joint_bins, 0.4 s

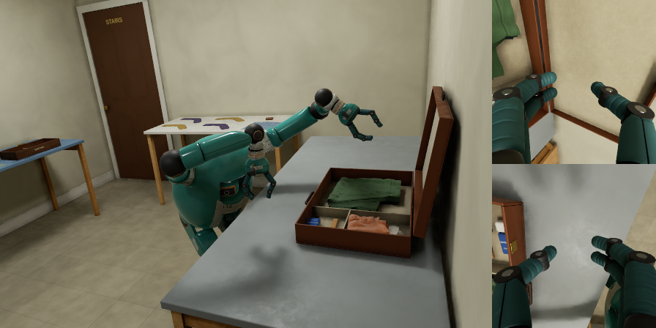R joints 140 63 -77 102 -65 99 32, 472 -104 970, -1 0 -100, -76 -66 1, 46, tips 0 -32 146, 12 31 147, -12 31 146. L joints 151 83 -86 97 -114 87 68, 654 340 1136, 75 33 -57, 51 25 82, 45, tips 0 32 146, 12 -31 147, -12 -30 147. Torso joints 312. Base. Camera 1458 -863 1506, -77 55 -31, 61 79 -10

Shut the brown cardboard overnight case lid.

128 128 128 128 128 128 128 92 128 128 128 128 128 128 128 128 128 119 160 139 116 115 77 83 91 128 128 128 128 128 128 128 128 128 128 128 128 128
